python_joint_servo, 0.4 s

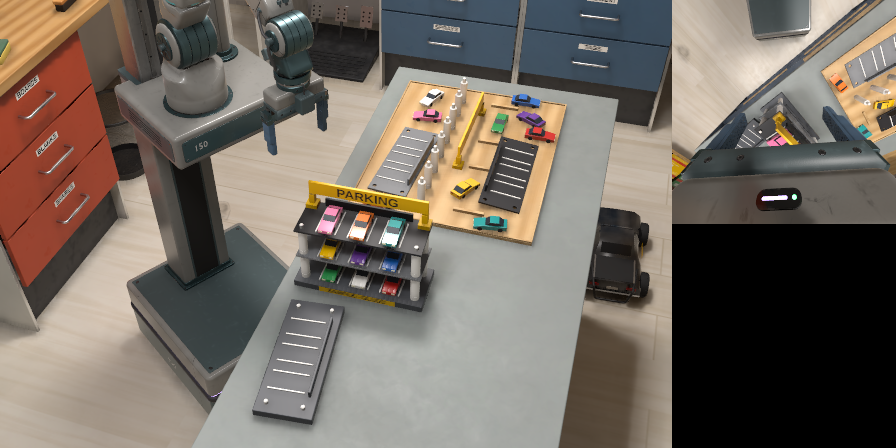R joints 0 12 -1 115 0 54 0, 477 -3 1100, -1 0 -100, 1 100 0, 110. Torso joints 589. Base. Camera 1560 -714 2041, -60 44 -67, 62 78 -4
arm.servo_j([-0.005, 0.213, -0.013, 2.001, 0.001, 0.937, -0.001])
arm.gripper.move(0.110)
torso.move(0.589)
base.move(0.000, 0.000, 0.000)

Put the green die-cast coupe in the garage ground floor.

arm.servo_j([-0.008, 0.210, -0.010, 2.004, 0.001, 0.935, -0.004])
base.move(0.033, 0.002, 0.152)
